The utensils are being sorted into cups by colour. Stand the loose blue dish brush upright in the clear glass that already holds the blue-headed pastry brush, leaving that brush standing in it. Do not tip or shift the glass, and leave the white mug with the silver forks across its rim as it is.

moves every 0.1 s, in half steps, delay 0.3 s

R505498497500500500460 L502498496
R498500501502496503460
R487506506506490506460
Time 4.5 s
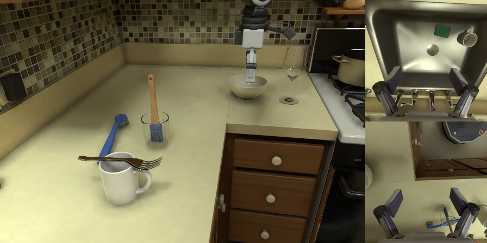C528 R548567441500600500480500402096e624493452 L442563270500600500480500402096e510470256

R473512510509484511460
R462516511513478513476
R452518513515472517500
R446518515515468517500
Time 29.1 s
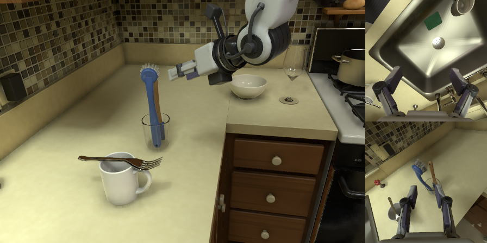C528 R501551401438546563577520561039e549449352 L443563270500600500420500440096e511470256

hold
hold
hold
hold
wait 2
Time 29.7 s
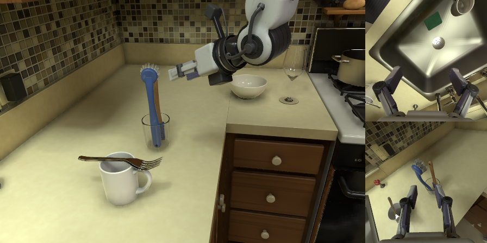C528 R501551402438546563577520561039e549449353 L443563270500600500420500440096e511469256

hold
hold
hold
hold
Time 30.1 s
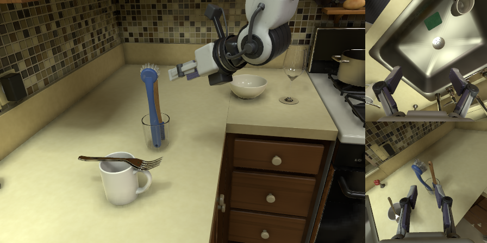C528 R501551402438546563577520561039e549449353 L443563270500600500420500440096e511469256

hold
hold
hold
hold
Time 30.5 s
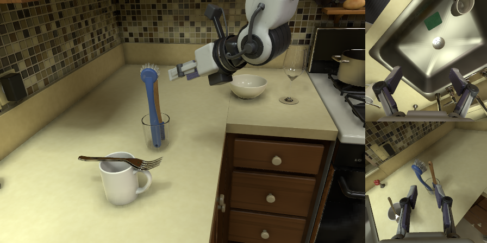C528 R501551402438546563577520561039e549449353 L443563270500600500420500440096e511469256

done
